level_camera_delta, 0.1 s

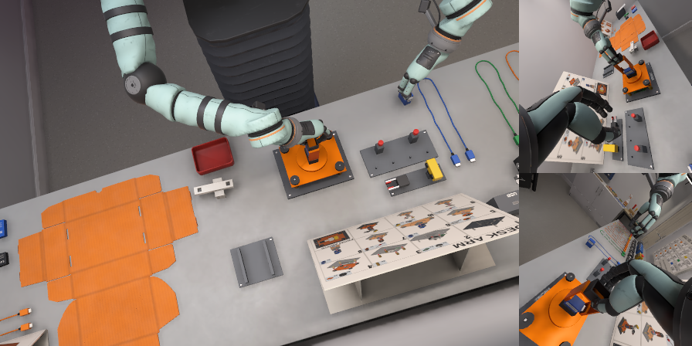R -16 936 412, -1 100 4, 96 0 27, 21, tips 13 21 104, 20 55 105, 6 55 106. L 216 879 507, 0 100 0, 66 1 75, 28, tips 13 -19 104, 20 -60 106, 5 -59 105. Base. Camera 1124, -14 93 33, 99 15 0

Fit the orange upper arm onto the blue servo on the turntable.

R500502501500500500485t501520494i499491497m499489496 L500500500500500500501t500501500i500500500m500500500 B500500500
